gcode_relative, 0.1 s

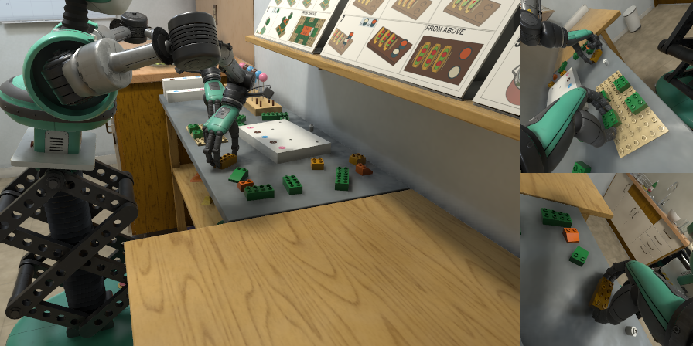R 408 -185 841, 0 -1 -100, -80 -59 1, 64, tips 15 7 124, 24 87 125, 6 86 125, -10 40 66, -21 39 59. L 443 115 849, -2 -2 -100, 1 100 -2, 32, tips 15 -24 124, 24 -71 125, 6 -70 125, -10 -42 56, -22 -42 51. Base. Camera 162 -1233 1267, 29 87 -40, 95 -32 -1

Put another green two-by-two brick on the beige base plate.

T1 G91 G1 X0.0 Y0.0 Z0.0 A0.0 B0.0 C0.0 S55.2
T1 M100 (thumb) 0.0 1.5 0.0
T1 M100 (index) 0.0 -1.4 0.0
T1 M100 (middle) 0.0 -1.5 0.0
T2 G91 G1 X2.1 Y3.8 Z11.9 A0.0 B0.0 C0.0 S44.9
T2 M100 (ring) 0.0 1.0 1.0
T2 M100 (little) 0.0 -1.0 0.0
